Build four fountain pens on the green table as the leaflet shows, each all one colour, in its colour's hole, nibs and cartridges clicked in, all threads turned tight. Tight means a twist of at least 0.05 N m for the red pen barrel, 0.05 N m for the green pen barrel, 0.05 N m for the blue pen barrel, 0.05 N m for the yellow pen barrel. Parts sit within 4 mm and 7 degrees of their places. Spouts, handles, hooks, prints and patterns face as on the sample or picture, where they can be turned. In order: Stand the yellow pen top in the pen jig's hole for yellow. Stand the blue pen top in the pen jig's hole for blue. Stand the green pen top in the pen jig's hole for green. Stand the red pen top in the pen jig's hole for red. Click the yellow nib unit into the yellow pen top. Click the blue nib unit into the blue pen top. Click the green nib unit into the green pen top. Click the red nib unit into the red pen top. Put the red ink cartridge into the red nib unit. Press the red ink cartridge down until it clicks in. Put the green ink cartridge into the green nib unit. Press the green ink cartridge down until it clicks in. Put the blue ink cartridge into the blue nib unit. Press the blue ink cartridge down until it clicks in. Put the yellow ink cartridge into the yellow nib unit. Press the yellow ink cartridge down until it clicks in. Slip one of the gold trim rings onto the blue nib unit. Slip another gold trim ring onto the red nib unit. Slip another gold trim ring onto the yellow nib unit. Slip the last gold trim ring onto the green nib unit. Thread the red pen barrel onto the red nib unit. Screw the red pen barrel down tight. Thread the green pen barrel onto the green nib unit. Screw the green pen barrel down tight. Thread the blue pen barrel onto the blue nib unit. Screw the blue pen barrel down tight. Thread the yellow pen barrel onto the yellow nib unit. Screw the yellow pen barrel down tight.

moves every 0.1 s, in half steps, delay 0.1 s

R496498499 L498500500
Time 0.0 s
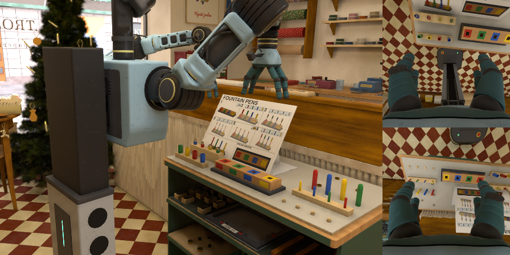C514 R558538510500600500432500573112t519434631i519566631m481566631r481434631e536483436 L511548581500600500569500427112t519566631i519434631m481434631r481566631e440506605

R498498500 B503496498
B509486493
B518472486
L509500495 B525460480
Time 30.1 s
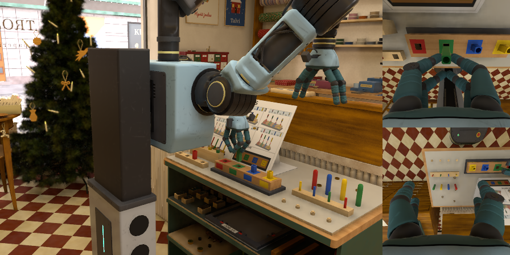C514 R593538488500600500439500579112t519434631i519566631m481566631r481434631e563483418 L544596548500600500561500421011t519513630i519486630m481493628r481506628e488525598

L496532499
L496536499
L498540500
L498546502
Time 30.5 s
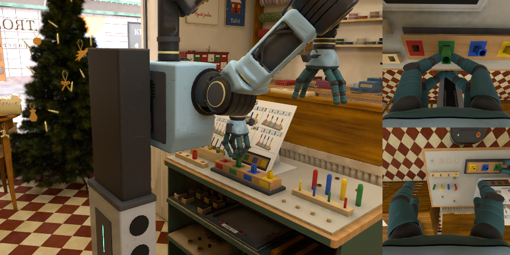C514 R593538488500600500439500579112t519434631i519566631m481566631r481434631e563483418 L544602548500600500561500421011t519513630i519486630m481493628r481506628e489528598

L498542502
L498534500
L498518500
hold
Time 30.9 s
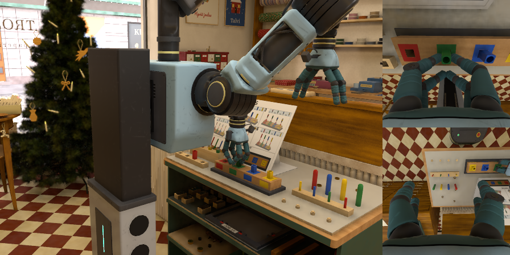C514 R593538488500600500439500579112t519434631i519566631m481566631r481434631e563483418 L544608548500600500561500421011t519513630i519486630m481493628r481506628e490530598

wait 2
Lt500496498i500506498m500502499r500498499
Lt500499500i500500499m500501500r500501500
Lt500502500i500498500m500498500r500502500
Lt500504500i500496500m500496500r500504500
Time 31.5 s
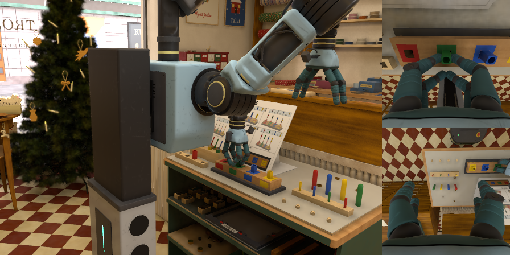C514 R593538488500600500439500579112t519434631i519566631m481566631r481434631e563483418 L544609548500600500561500421013t519514630i519485631m481493628r481507628e490531598

Lt500510500i500491500m500488501r500511501
Li500491500m500487502r500513502
L498500500i500494500m500488502r500512502
Lm500492502r500508502
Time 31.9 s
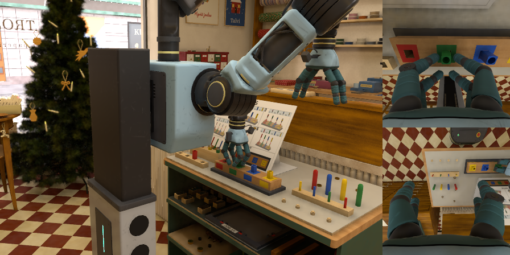C514 R593538488500600500439500579112t519434631i519566631m481566631r481434631e563483418 L544609549500600500561500421030t519523631i519477631m481483629r481517629e490531598

hold
Lr500503501
L498494500
L498482500m500499500
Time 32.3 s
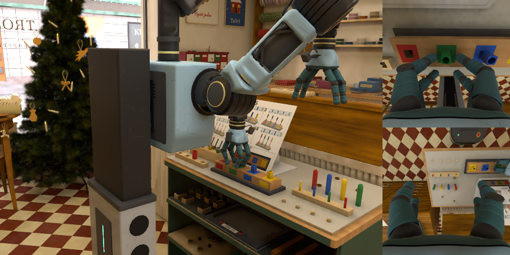C514 R593538488500600500439500579112t519434631i519566631m481566631r481434631e563483418 L544609548500600500561500421032t519524631i519476631m481477631r481523631e490531598

L496466501
L491450505
L482448515
L465460529
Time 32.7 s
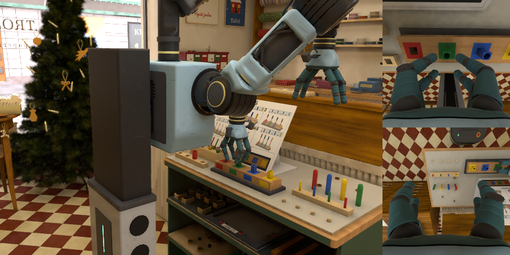C514 R593538488500600500439500579112t519434631i519566631m481566631r481434631e563483418 L543602549500600500561500421032t519524631i519476631m481476631r481524631e488528599

L442478550e432484534
L419490571e403488542
L402496586e378492542
L390500597e357500537
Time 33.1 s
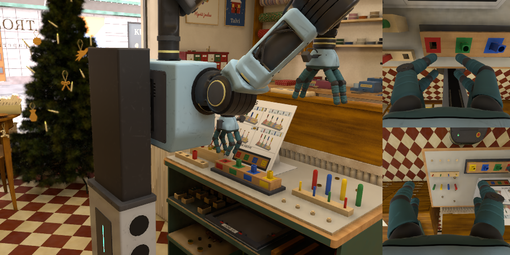C514 R593538488500600500439500579112t519434631i519566631m481566631r481434631e563483418 L532599560501600500561500421032t519524631i519476631m481476631r481524631e473525605

L386500600500500502500
L384500600
L391500593
L405502581
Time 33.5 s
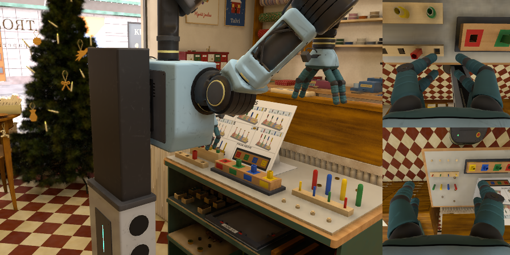C514 R593538488500600500439500579112t519434631i519566631m481566631r481434631e563483418 L513599576501600499561499421032t519524631i519476631m481476631r481524631e445527608

L426510564
L449524543
L470540524
L486552510
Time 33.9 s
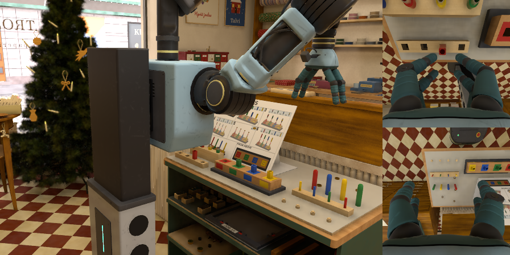C514 R593537488500600500439500579112t519434631i519566631m481566631r481434631e563483418 L503602585500600499561499421032t519524631i519476631m481476631r481524631e431530606

L495552503
L498542500
L498528498
L498516498
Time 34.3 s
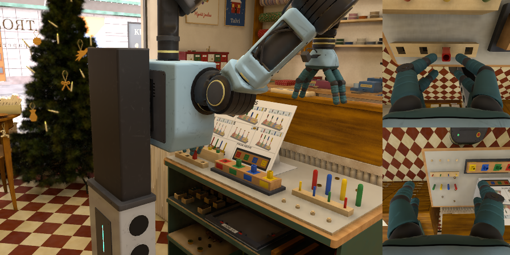C514 R593538489500600500439500579112t519434631i519566631m481566631r481434631e563483418 L503610586500600500561500421032t519524631i519476631m481476631r481524631e433532606

L498510498
hold
hold
hold
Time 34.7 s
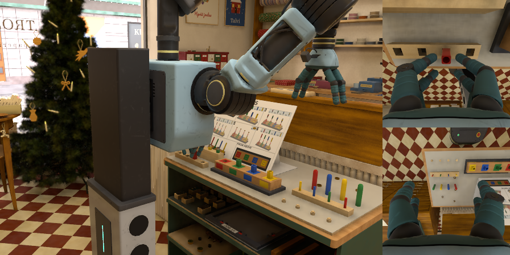C514 R593538489500600500439500579112t519434631i519566631m481566631r481434631e563483418 L503611586500600500561500421032t519524631i519476631m481476631r481524631e433533606

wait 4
L500500498
hold
hold
hold
L498498498t500495500i500505500m500505500r500494500
L498496498t500498500i500501500m500502500r500498500
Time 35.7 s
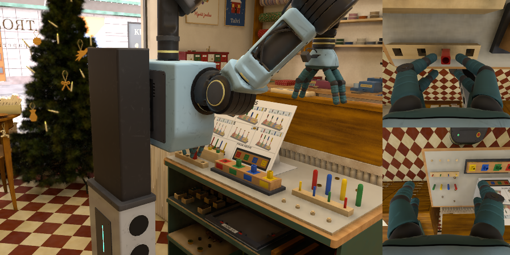C514 R593538489500600500439500579112t519434631i519566631m481566631r481434631e563483418 L503611585500600500561500421032t519524631i519476631m481476631r481524631e433533606

Lt500496499i500507498m500507498r500493498
L498498500t500496500i500504500m500504500r500495500
L498500500
Lt500497501i500502501m500502501
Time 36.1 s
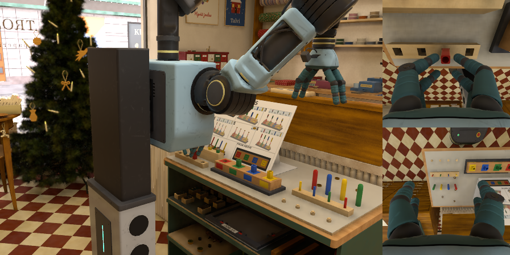C514 R593538488500600500439500579112t519434631i519566631m481566631r481434631e563483418 L503611585500600500561500421021t519519630i519481630m481482630r481517630e433532606

Lt500497501i500503501m500503501r500497501
L498498498t500496500i500504500m500504500
L498488498t500499500i500501500m500501500r500499500
L498470498t500496499i500506498m500506498r500493498
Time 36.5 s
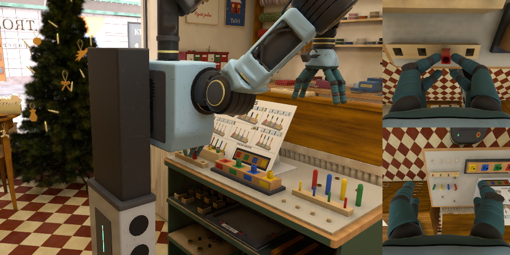C514 R593538489500600500439500579112t519434631i519566631m481566631r481434631e563483418 L503611585500600500561500421015t519515631i519484631m481485631r481515631e433532606

L500442500t500493497i500511496m500511496r500489495
L503418496t500491497i500513495m500513495r500487495
L514414488e506472501
L530424474
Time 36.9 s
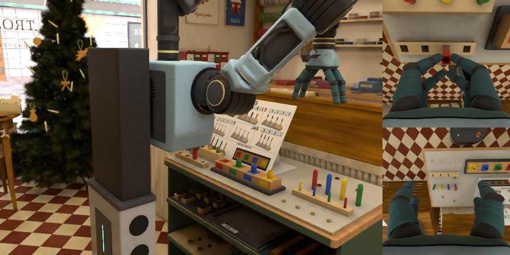C514 R593538489500600500439500579112t519434631i519566631m481566631r481434631e563483418 L503601585500600500561500421011t519513630i519486630m481493628r481506628e431530606

L560450452
L585472434
L605490419
L612496414e656476499
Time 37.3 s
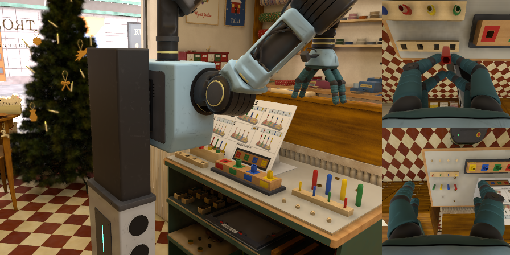C514 R593537489500600500439500579112t519434631i519566631m481566631r481434631e563483418 L513593578500600500561500421011t519513630i519486630m481493628r481506628e448525608

L601500420e642482487
L581502435
L551510457
L526516478
